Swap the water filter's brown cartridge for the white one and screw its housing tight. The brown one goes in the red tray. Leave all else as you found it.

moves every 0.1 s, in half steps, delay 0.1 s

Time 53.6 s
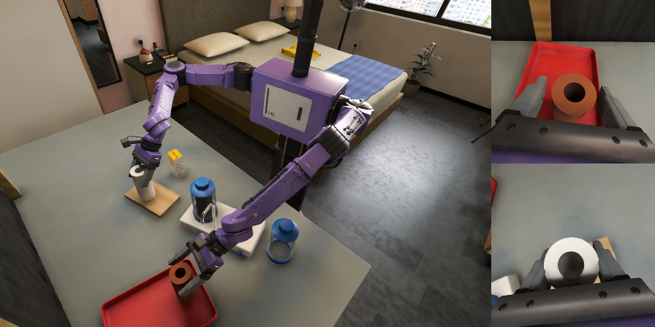C544 R407673406464582455422500563061e426622515 L456675322427555459451500587081e558609388

R611458508504482498500 L501408492512500481500
R625464508504478498500 L499408486514500477500
R633468510504476498500 L513420493515500472500
R637468509502476498500 L540436502515500470492
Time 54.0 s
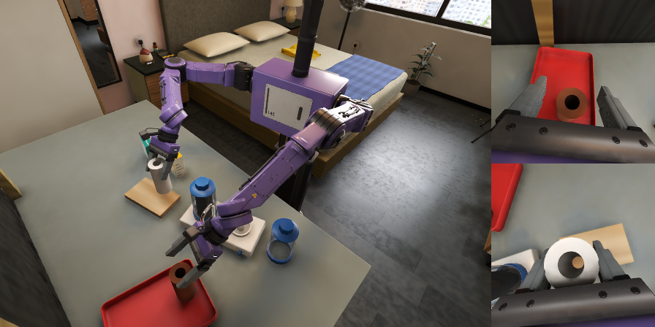C544 R427667408470583453415500553061e426619515 L456660320435567464452500588081e552602395

R639468509502476498500 L578460519517500468500
R639466509502476498500 L605476530517500468500
R637466507502476500500e505484463 L622488541517500468500
R635468503500476500500 L629494544517500468500
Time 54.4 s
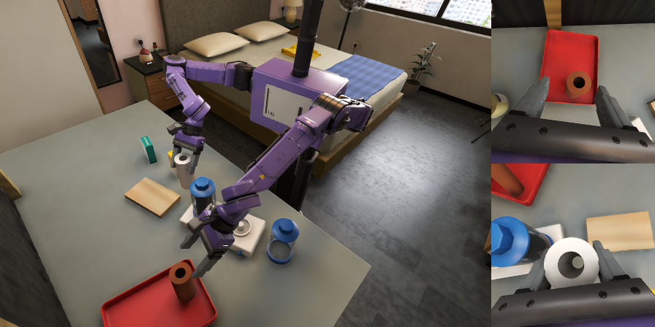C544 R455660409478584449408500539061e426615512 L475654325451582472451501587073e557589399

R632474490500476500500 L631496546519500468500
R626480472500476498500 L631496548519500468500e541430534
R620488449500476498500 L631496548519500468500e530438541
R612494429500476498500 L629500550519500468500e522446546
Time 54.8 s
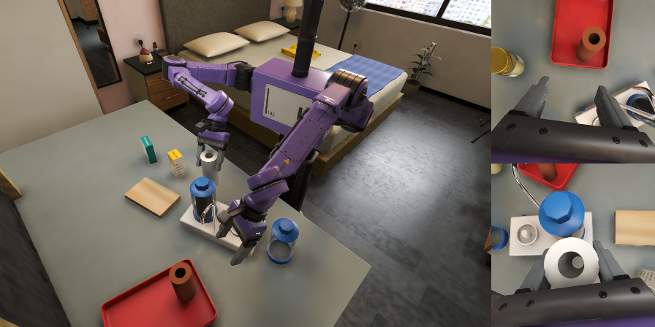C544 R476657403486584447403500525061e429612499 L498653333467592481451501587073e564575405

R605500416498476500500 L624506559519502468500e520454544
R596508407496478500500 L617514567519502468500
R581520398496478500500 L610526578519502468500
R564528394496478500500 L602532585519500468500
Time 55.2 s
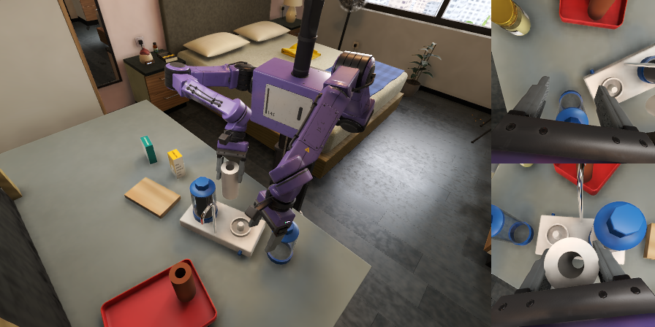C544 R491658389492583445401500513061e437612479 L516654343482598490451500587073e568567413

R545536397494478501500 L590534582517500472500
R529536407494480499500 L573530572514500477500
R516530430496486498500 L553524555510502481500
R508520453496492500500 L534516537509502487500
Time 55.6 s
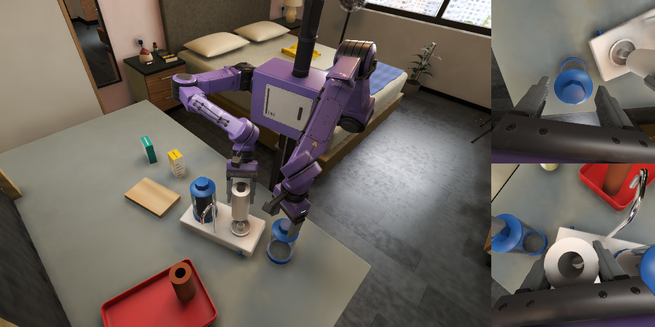C544 R498665371500582443400501501061e444617468 L531660356498600498451501587073e569564420

L518510520
R501504492498498500500 L507504509
R500500498
hold
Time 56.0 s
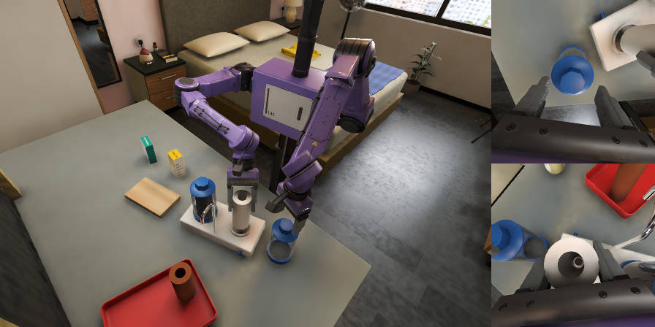C544 R499666369500582442400500500061e446618467 L532660357500600500451500587073e569563420

hold
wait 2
R500504500 L500504500
R500508500 L500508500
R498518500 L502518500
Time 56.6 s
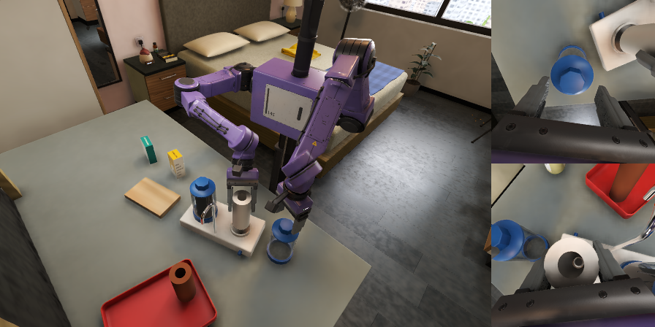C544 R498666369500581442400500500061e446619467 L532661357500600500451500587073e569564420

R498526500500500502500 L502526500
R498532498 L502530500
R500532498 L500530500498500500500
R500530498 L500524500
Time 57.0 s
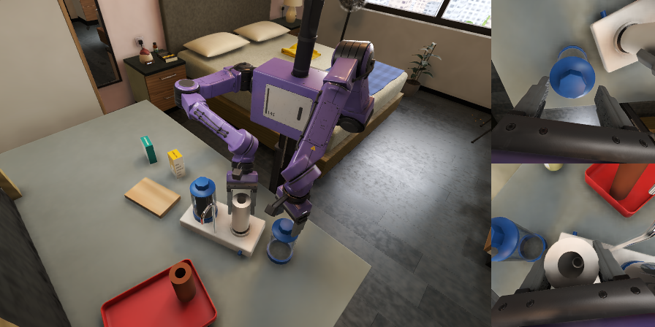C544 R498671369500582442400500500061e446621466 L533666357500600500451500587073e567565418

R500532498 L500518500
R498532496
R498532496e500522498 L500504498500500500460
R500526496 L500500500500500500460
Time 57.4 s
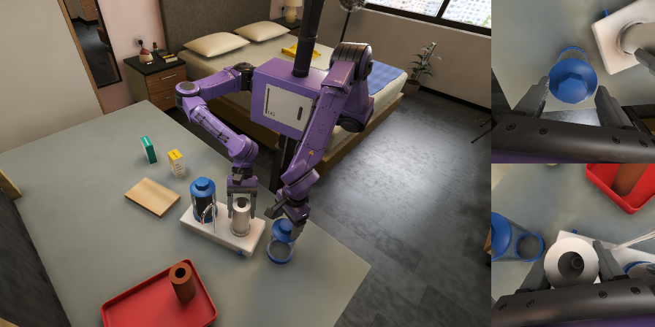C544 R498675369500581442400500500061e446623466 L533668358500600500451500587064e567566418

R499530494 L500502498500500500460
L497502494500500500490
L497502494500500500490
R498526496 L497502492502500500490
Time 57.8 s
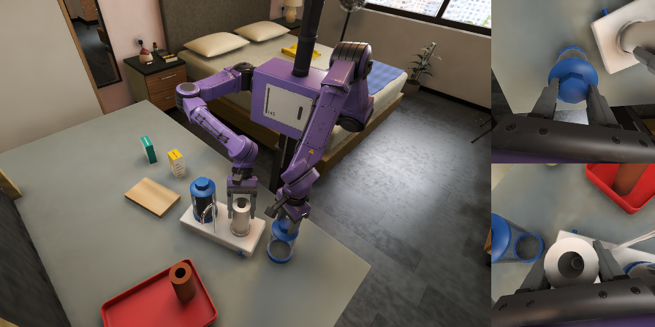C544 R498675369500581442400500499061e446624466 L533668358500600499451501587045e567566418

R498522496
R498514498
R498506498
R498500500
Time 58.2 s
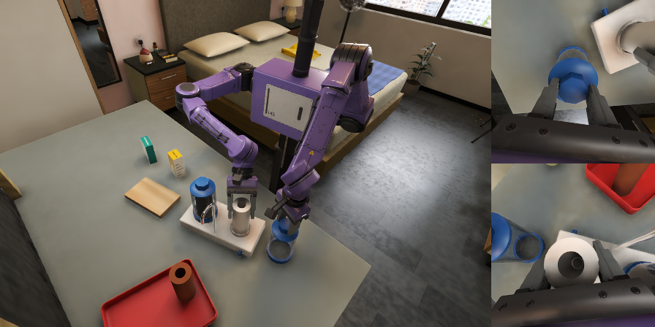C544 R498675369500581442400500499061e446624466 L533668358500600501452499587045e567566417

R498498500 L500502498
R498496500
hold
L500502500498500498500
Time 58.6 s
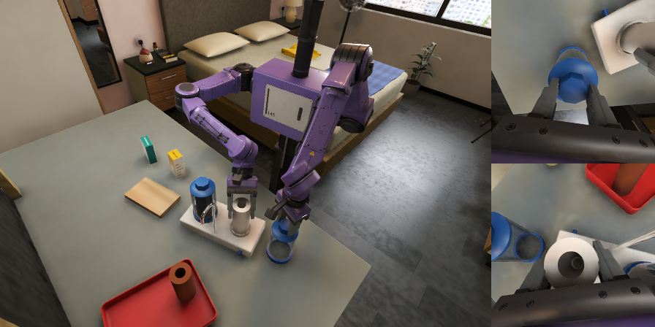C544 R498675369500581442400500499061e446623466 L533668357500600501452499588045e567566418

hold
hold
R498498500500502502520
hold
R500498502
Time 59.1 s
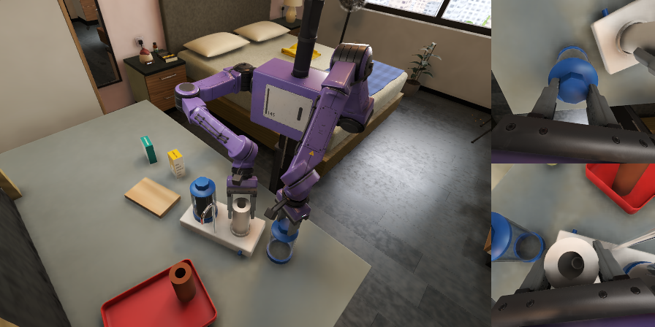C544 R498674369499581442400499500081e446623466 L533668358500600501452499588045e567566418

L500502498
L500500498
R500494502 L500494498
R501482508 L500484498
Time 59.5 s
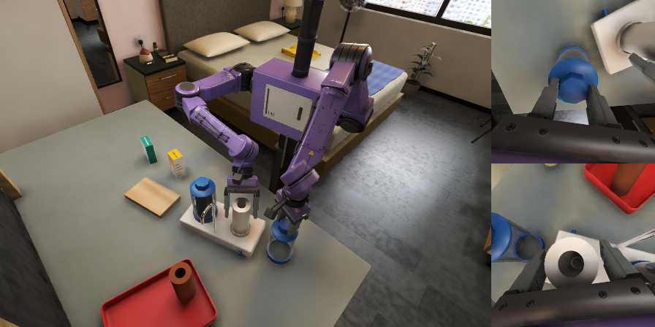C544 R498674369499581442400499500081e446623466 L533668358500600501452499588045e567566418

R500462518 L498464500498504500500
R499444530498500500500 L496440504500512500500
R498430548494500501500 L491412507500524500500
R498428566490502501500 L487392509500536500500e538470521
